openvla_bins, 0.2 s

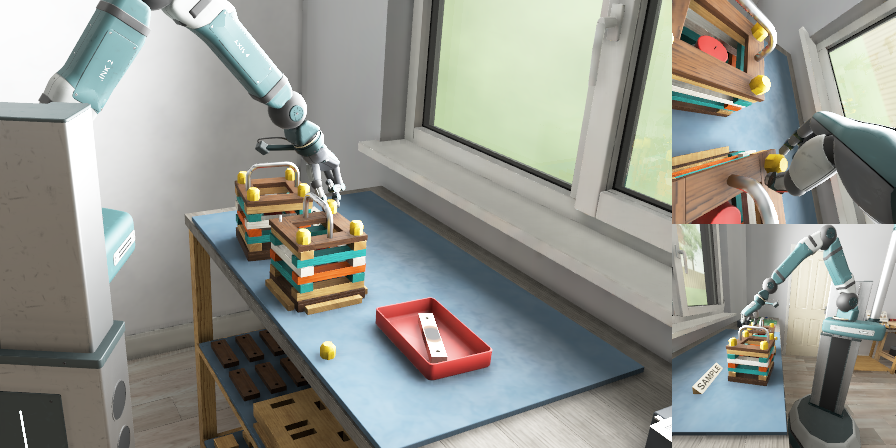R -11 -44 1508, 20 97 12, 48 -20 85, 19, tips 15 23 125, 15 70 126, 7 44 74. Base. Camera 714, 3 -92 -38

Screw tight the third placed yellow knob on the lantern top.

128 128 128 131 133 132 20 128 133 128 129 119 128 128 128 128 128 128 128
